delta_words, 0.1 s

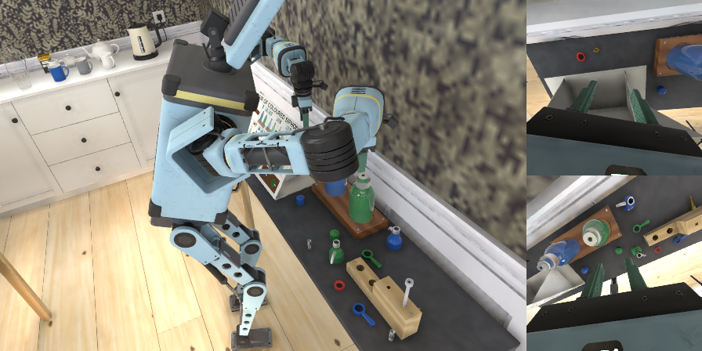R 210 642 859, 1 100 2, 15 1 -99, 38. L 86 719 1266, 0 100 0, 8 0 -100, 61. Base. Camera 941, -7 61 79, 99 11 0

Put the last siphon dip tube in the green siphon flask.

R right 8 near 54 tipnear 1 L right 0 tipaway 0 B500500500
